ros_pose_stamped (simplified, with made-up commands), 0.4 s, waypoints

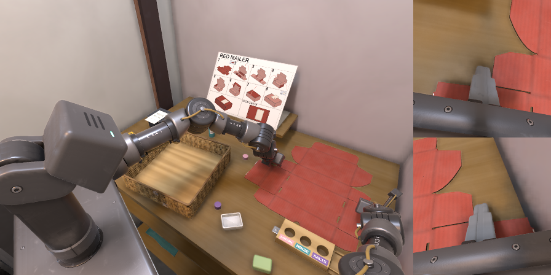R 882 -196 18, 78 20 -59, 29 -96 6, 0. L 774 187 18, 59 17 -79, 28 -96 0, 0. Base. Camera 132 -267 751, 42 66 -62, 82 -57 -5
right_pose: {position: {x: 0.8819, y: -0.1963, z: 0.0177}, orientation: {x: -0.879, y: -0.144, z: -0.453, w: 0.040}}
right_gripper: {position: 0.0000}
left_pose: {position: {x: 0.7739, y: 0.1870, z: 0.0182}, orientation: {x: -0.937, y: -0.132, z: -0.321, w: 0.048}}
left_gripper: {position: 0.0000}
base: {forward: 0.0000, left: 0.0000, turn_left: 0.000}

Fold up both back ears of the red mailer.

right_pose: {position: {x: 0.8818, y: -0.1964, z: 0.0110}, orientation: {x: -0.879, y: -0.143, z: -0.453, w: 0.040}}
left_pose: {position: {x: 0.7739, y: 0.1872, z: 0.0110}, orientation: {x: -0.936, y: -0.132, z: -0.322, w: 0.047}}
left_gripper: {position: 0.0011}
